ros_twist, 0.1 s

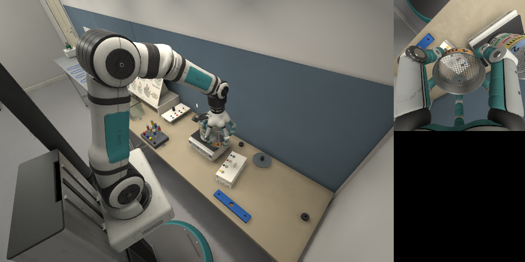R 501 101 1068, 0 -1 -100, 98 21 0, 98, tips 0 -59 147, 55 -19 146, 33 45 147, -34 45 147, -54 -19 146. Base. Camera 139 -397 1696, 33 64 -69, 85 -53 -9

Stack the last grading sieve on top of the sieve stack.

twist: {linear: {x: -0.059, y: 0.226, z: 0.046}, angular: {x: 0.00, y: 0.00, z: 0.00}}
gripper: {position: 0.084}
thumb: {thumb_x: 0.000, thumb_y: 0.000, thumb_z: 0.000}
index: {index_x: 0.000, index_y: 0.000, index_z: 0.000}
middle: {middle_x: 0.000, middle_y: 0.000, middle_z: 0.000}
ring: {ring_x: 0.000, ring_y: 0.000, ring_z: 0.000}
little: {little_x: 0.000, little_y: 0.000, little_z: 0.000}
cmd_vel: {linear: {x: 0.000, y: 0.000}, angular: {z: 0.00}}
